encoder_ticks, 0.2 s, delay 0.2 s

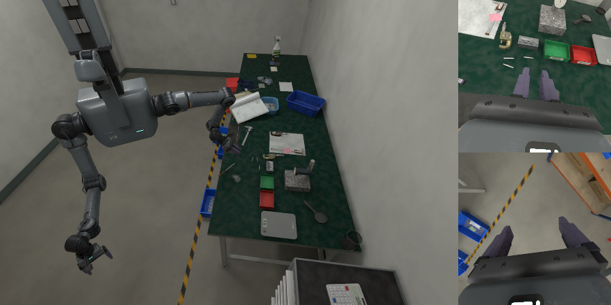R joints 12 1 2 89 30 -96 126, 512 -302 189, 10 4 -99, 37 -93 0, 94. L joints -24 85 -86 105 74 -51 -72, 72 642 192, 41 67 -62, 85 -52 0, 24. Torso joints 591. Base. Camera 1097 165 1346, -65 26 -72, 38 92 -1
2189,2064,2074,3055,2385,951,3484,94,1773,3012,1072,3246,2885,1467,1232,24,591,0,0,2048

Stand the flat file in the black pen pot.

2188,2063,2073,3056,2386,951,3485,94,1772,3014,1071,3246,2884,1468,1234,23,591,7,-13,2048
